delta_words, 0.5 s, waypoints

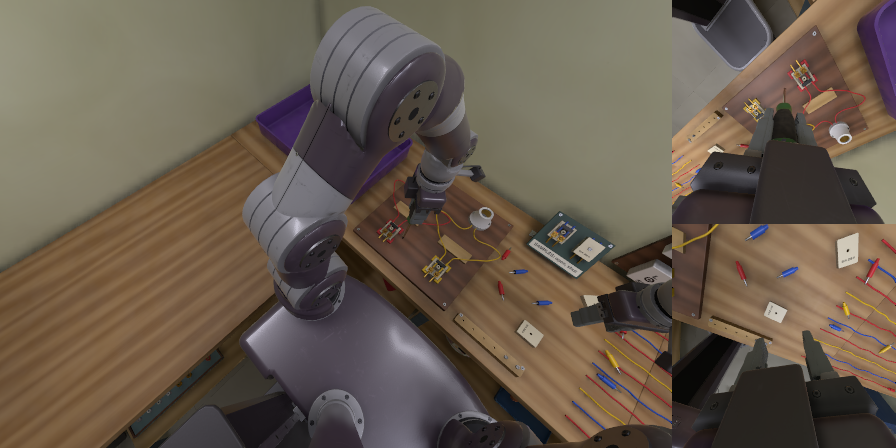R 517 577 94, 1 100 0, 99 -1 -17, 52. L 190 560 337, 0 100 0, 7 0 100, 30. Base. Camera 749, 0 88 48, 100 0 0

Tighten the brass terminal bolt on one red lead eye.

R right 0 L left 21 down 4 away 21 tipaway 0 close 10 B500500500
